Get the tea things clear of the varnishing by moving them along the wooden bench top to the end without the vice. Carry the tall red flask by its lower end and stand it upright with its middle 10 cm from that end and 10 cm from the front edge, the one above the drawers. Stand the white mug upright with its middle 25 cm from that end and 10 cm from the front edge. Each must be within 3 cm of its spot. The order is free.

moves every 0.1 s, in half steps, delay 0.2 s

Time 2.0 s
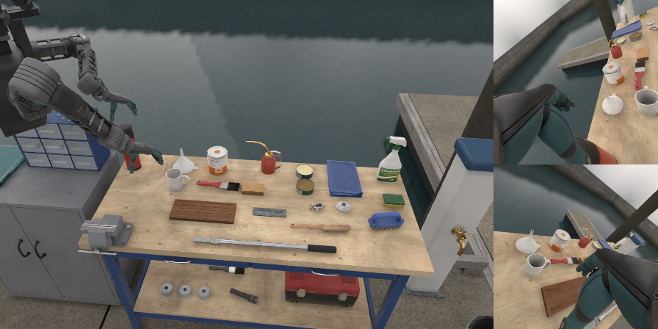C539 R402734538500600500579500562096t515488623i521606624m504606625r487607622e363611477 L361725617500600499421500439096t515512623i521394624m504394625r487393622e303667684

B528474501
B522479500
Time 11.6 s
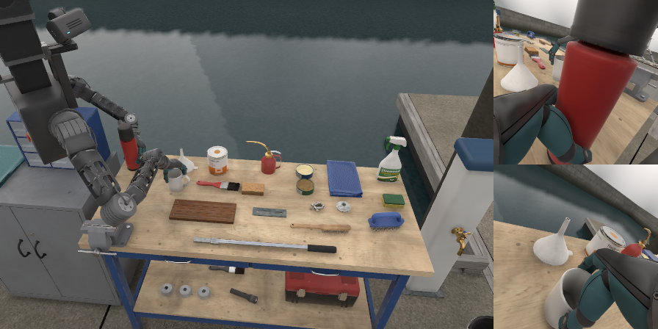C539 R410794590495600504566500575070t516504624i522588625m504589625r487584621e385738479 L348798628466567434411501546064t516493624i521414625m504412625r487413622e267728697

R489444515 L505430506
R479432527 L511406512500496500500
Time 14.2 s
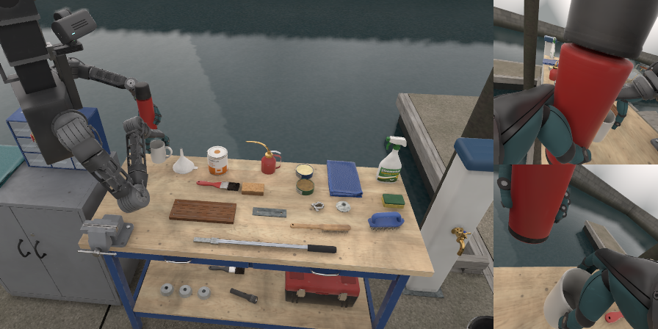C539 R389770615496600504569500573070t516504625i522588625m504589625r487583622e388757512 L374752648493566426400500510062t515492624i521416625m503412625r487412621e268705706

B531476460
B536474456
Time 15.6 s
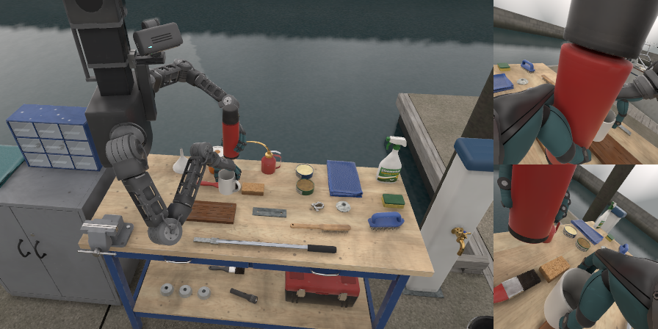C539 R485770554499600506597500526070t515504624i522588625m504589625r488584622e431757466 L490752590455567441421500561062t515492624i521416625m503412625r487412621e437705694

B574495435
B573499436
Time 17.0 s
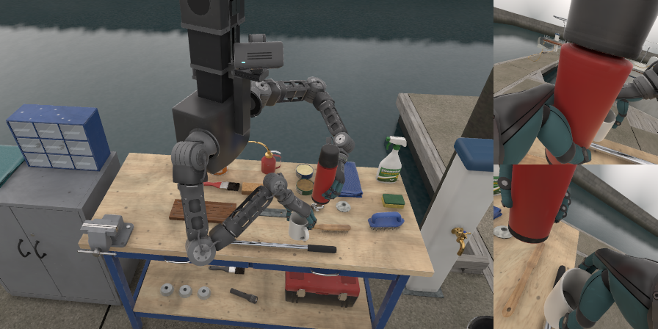C539 R555770494502600505595500470070t515504624i522588625m504589625r488584622e461757451 L578752522430567475466500594062t515492624i521416625m503412625r487412621e584705643

Rt503548490 B502501479
B498499483
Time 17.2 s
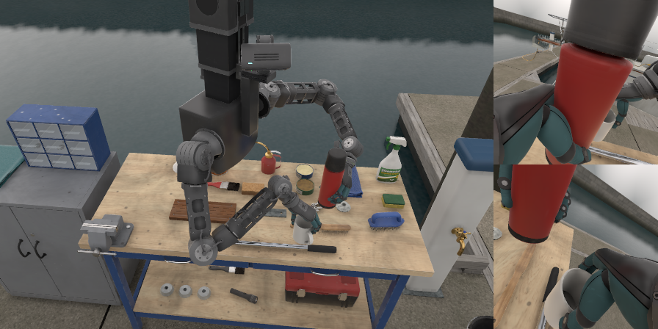C539 R558769490502600505594500465070t515504624i522588625m504589625r488584622e462757451 L583752516429567478470500595062t515492624i521416625m503412625r487412621e594705637

B499500488
B500500494
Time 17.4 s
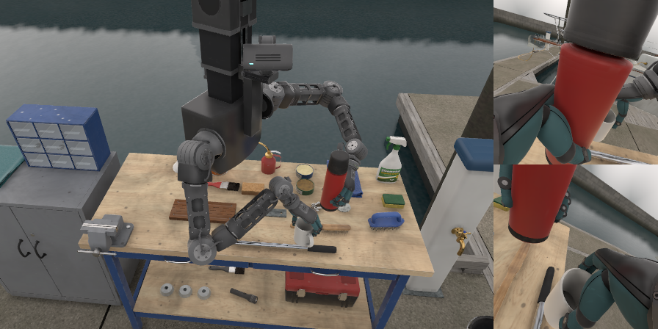C539 R556770487502600505592500461070t515504624i522588625m504589625r488584622e458757452 L581752512428567481474500597062t515492624i521416625m503412625r487412621e598705632

hold
hold
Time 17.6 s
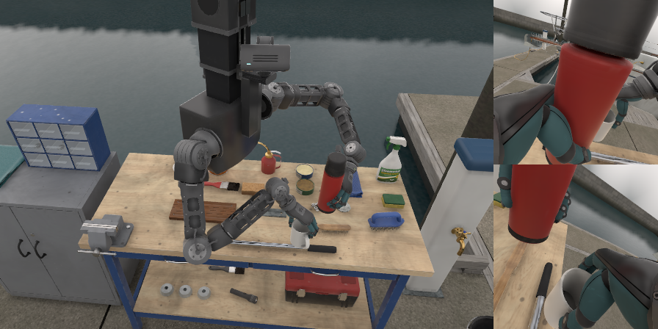C539 R555770486502600505592500460070t515504624i522588625m504589625r488584622e457757453 L580752511428567482475500597062t515492624i521416625m503412625r487412621e599705631

hold
hold
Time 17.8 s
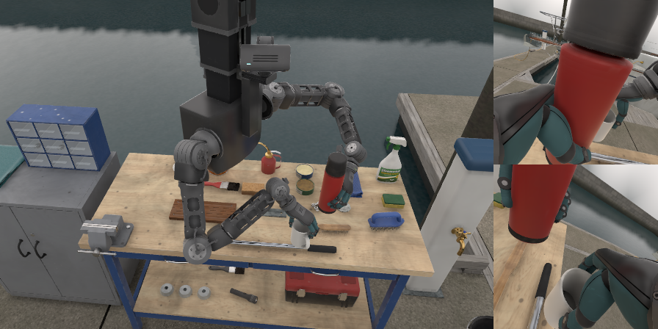C539 R555770486502600505592500460070t516504624i522588625m504589625r488584622e457757453 L581752511428567482475500597062t515492624i521416625m503412625r487412621e599705631

hold
hold
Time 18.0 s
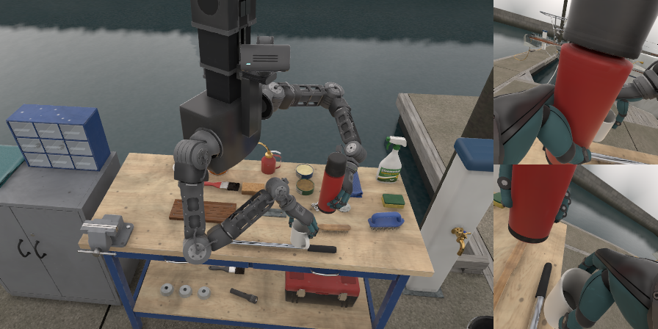C539 R555770486502600505592500460070t516504624i522588625m504589625r488584622e457757453 L581752511428567482475500597062t515492624i521416625m503412625r487412621e599705631

R520494501 L523504495500498500500
R540490502 L547512492500494500500
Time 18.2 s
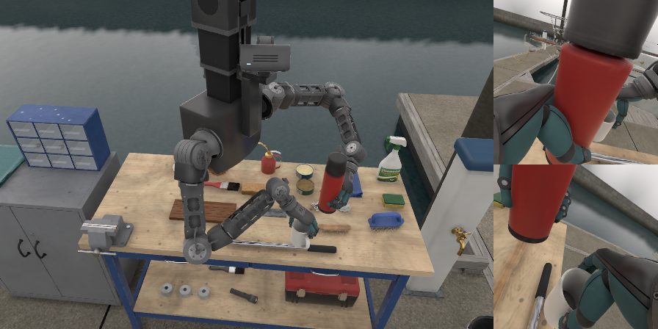C539 R555770486502600505592500460070t516504624i522588625m504589625r488584622e457757453 L581752511428567482475500597062t515492624i521416625m503412625r487412621e599705631

R559486503500502500500 L570518488500490497500
R572486505 L583522484500486497500
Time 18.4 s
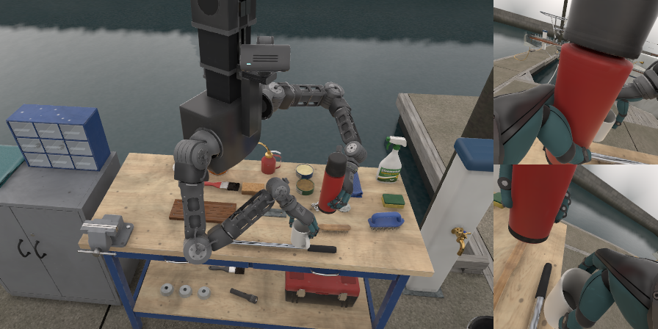C539 R556769486502600505592500460070t516504624i522588625m504589625r488584622e459757453 L582753511428567481475500597062t515492624i521416625m503412625r487412621e599705630

R582490507500502500500 L594528482500482500500
R590492510499502499500 L601530480500480500500e507516472
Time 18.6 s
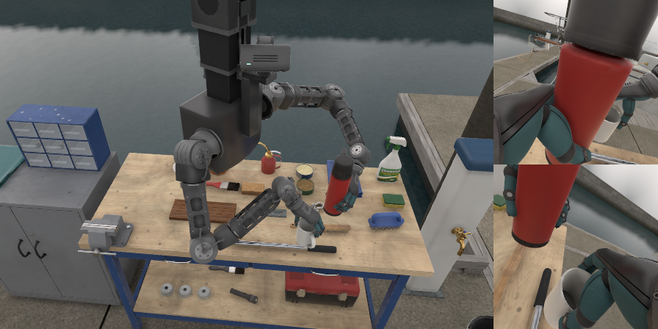C539 R562768486502600505591500460070t516504624i522588625m504589625r488584622e465758454 L589755509429567479472500596062t515492624i521416625m503412625r487412621e600707629

R594498511499504499500 L603530479499478499500e507514469
R596502513 L603532479500476497500e507514466
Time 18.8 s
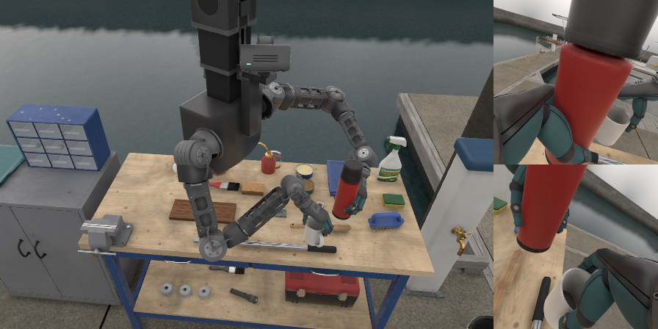C539 R573767487502600505591501459070t516504624i522588625m504589625r488584622e478757458 L601759507430567473464500593062t515492624i521416625m503412625r487412621e601710625

R593508513501504499500 L600532479500472497500e506516465
R591512514500504497500 L600532479501470499500e506518462
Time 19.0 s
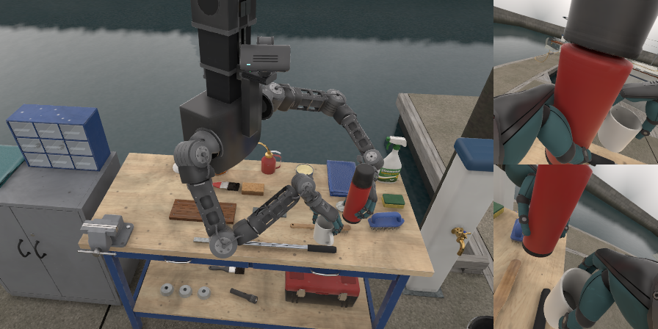C539 R583768489502600505590500457070t516504624i522588625m504589625r488584622e486755461 L612763504433567467457500590062t515492624i521416625m503412625r487412621e601712621

R591516517499504499500 L600532479500468497500e504516463
R591520517499504499500 L599534478499466499500e505518458
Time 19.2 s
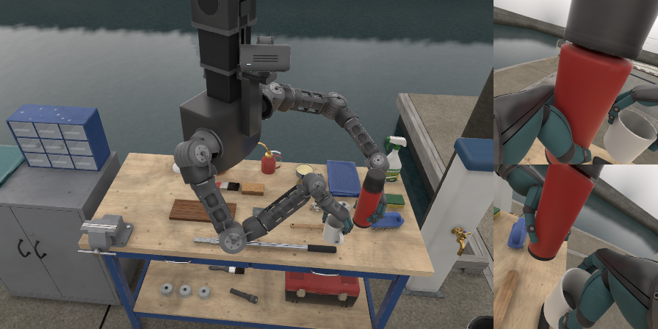C539 R593769490502600506590501456070t516504624i522588625m504589625r488584622e493753465 L623767502437567461448500585062t515492624i521416625m503412625r487412621e602714617

R588524517500504497500e563462524 L596534477499464499500e502516458
R586532517500504497500e565448509 L592536479500462497500e501516456
